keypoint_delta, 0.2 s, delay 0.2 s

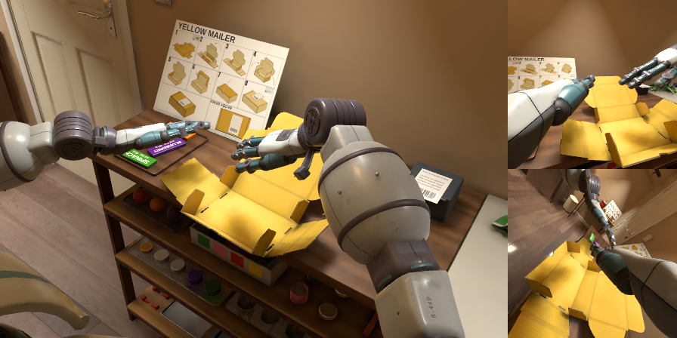R 70 629 811, 15 96 24, -77 -4 64, 35, tips 72 128 91, 37 177 119, 6 190 126. L -168 671 913, 64 76 -14, -55 32 -77, 35, tips 73 -128 92, 38 -177 119, 6 -189 126. Base. Camera 1624, 0 59 81, 100 -1 0

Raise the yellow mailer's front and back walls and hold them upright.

R500500500504501497497500502t501500500i500500500m501500500 L479510521557458518528457523t500500500i500500500m500500500
